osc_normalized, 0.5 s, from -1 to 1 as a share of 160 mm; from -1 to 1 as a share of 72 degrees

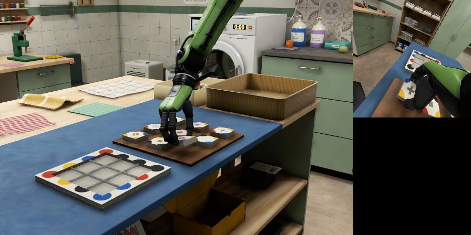R 316 -447 54, -9 19 -98, 88 47 1, 48, tips 15 16 124, 24 79 125, 7 79 125, -10 41 58. Base. Camera 684 477 411, -34 -89 -29, -93 36 0

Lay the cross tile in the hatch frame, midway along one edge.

[0.271, -0.630, 0.011, -0.072, -0.097, -0.388, 0.30, 0.000, 0.000, 0.000, 0.000, 0.000, 0.000, 0.000, 0.000, 0.000, -0.006, 0.005, -0.010, 0.000, 0.000, 0.000]
